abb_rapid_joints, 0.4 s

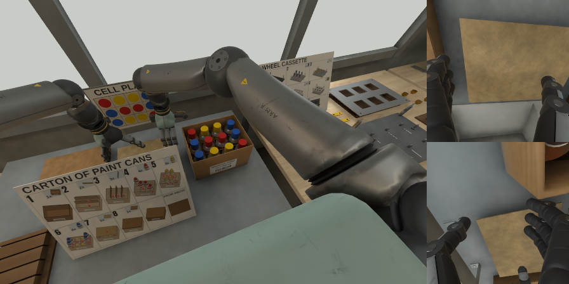R joints 97 -8 -127 49 -64 30 -19, 645 0 88, -1 1 -100, -99 16 1, 80, tips 0 -50 145, 23 48 146, 0 48 147, -23 48 147. L joints 99 29 -118 75 -63 18 -133, 626 203 87, -1 -13 -99, -2 -99 13, 126, tips 0 75 145, 23 -74 147, 0 -73 147, -23 -75 147. Torso joints 723. Base. Camera 127 -24 662, 57 -21 -79, -34 -94 0
T_ROB_R: MoveAbsJ [97.5,-7.9,-127.4,49.2,-63.6,30.5,-19.0], vmax, fine, tool0;
T_ROB_R: g_MoveTo 80.1;
T_ROB_R: Set_thumb [0.0,-50.1,145.2];
T_ROB_R: Set_index [23.0,47.6,146.5];
T_ROB_R: Set_middle [0.0,47.6,146.8];
T_ROB_R: Set_ring [-23.0,47.5,146.6];
T_ROB_L: MoveAbsJ [98.5,28.6,-118.4,74.9,-62.9,18.5,-132.6], vmax, fine, tool0;
T_ROB_L: g_MoveTo 126.1;
T_ROB_L: Set_thumb [0.0,75.3,145.3];
T_ROB_L: Set_index [23.0,-74.1,146.7];
T_ROB_L: Set_middle [0.0,-73.4,147.0];
T_ROB_L: Set_ring [-23.0,-74.6,146.7];
Set_torso [723.0];
Set_base [0.0,0.0,0.0];

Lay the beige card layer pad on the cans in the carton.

T_ROB_R: MoveAbsJ [96.3,-9.1,-129.2,47.6,-62.6,31.4,-40.2], vmax, fine, tool0;
T_ROB_R: g_MoveTo 79.7;
T_ROB_R: Set_thumb [0.0,-49.7,145.2];
T_ROB_R: Set_index [23.0,47.9,146.5];
T_ROB_R: Set_middle [0.0,48.0,146.8];
T_ROB_R: Set_ring [-23.0,47.9,146.6];
T_ROB_L: MoveAbsJ [98.4,28.6,-118.4,74.8,-62.8,18.4,-132.6], vmax, fine, tool0;
T_ROB_L: Set_thumb [0.0,75.6,145.1];
T_ROB_L: Set_index [23.0,-73.7,146.8];
T_ROB_L: Set_middle [0.0,-74.1,147.1];
T_ROB_L: Set_ring [-23.0,-74.3,146.8];
Set_base [-0.1,0.1,0.0];
